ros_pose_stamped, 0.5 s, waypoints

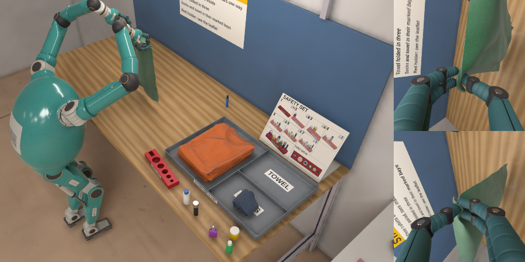R 569 -100 470, 68 15 -72, -73 9 -68, 0, tips 0 -6 143, 12 5 144, -12 8 145. L 570 116 489, 68 -14 -72, -73 -14 -67, 0, tips 0 7 143, 12 -9 145, -12 -10 146. Base. Camera -288 -1708 1488, 44 59 -68, 80 -60 -1
right_pose: {position: {x: 0.5688, y: -0.1003, z: 0.4699}, orientation: {x: -0.645, y: 0.665, z: -0.197, w: 0.321}}
right_gripper: {position: 0.0000}
right_thumb: {thumb_x: 0.0000, thumb_y: -0.0060, thumb_z: 0.1426}
right_index: {index_x: 0.0115, index_y: 0.0054, index_z: 0.1445}
right_middle: {middle_x: -0.0115, middle_y: 0.0084, middle_z: 0.1455}
left_pose: {position: {x: 0.5703, y: 0.1159, z: 0.4889}, orientation: {x: -0.681, y: 0.628, z: -0.323, w: 0.194}}
left_gripper: {position: 0.0003}
left_thumb: {thumb_x: 0.0000, thumb_y: 0.0075, thumb_z: 0.1430}
left_index: {index_x: 0.0115, index_y: -0.0094, index_z: 0.1454}
left_middle: {middle_x: -0.0115, middle_y: -0.0104, middle_z: 0.1456}
base: {forward: 0.0000, left: 0.0000, turn_left: 0.000}

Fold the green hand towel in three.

right_pose: {position: {x: 0.5634, y: -0.1032, z: 0.4725}, orientation: {x: -0.642, y: 0.665, z: -0.197, w: 0.327}}
right_thumb: {thumb_x: 0.0000, thumb_y: 0.0089, thumb_z: 0.1345}
right_index: {index_x: 0.0115, index_y: -0.0057, index_z: 0.1393}
right_middle: {middle_x: -0.0115, middle_y: -0.0058, middle_z: 0.1388}
left_pose: {position: {x: 0.5650, y: 0.1131, z: 0.4919}, orientation: {x: -0.678, y: 0.627, z: -0.327, w: 0.198}}
left_gripper: {position: 0.0000}
left_thumb: {thumb_x: 0.0000, thumb_y: -0.0080, thumb_z: 0.1349}
left_index: {index_x: 0.0115, index_y: 0.0039, index_z: 0.1397}
left_middle: {middle_x: -0.0115, middle_y: 0.0035, middle_z: 0.1395}
base: {forward: -0.0990, left: -0.0568, turn_left: 0.012}
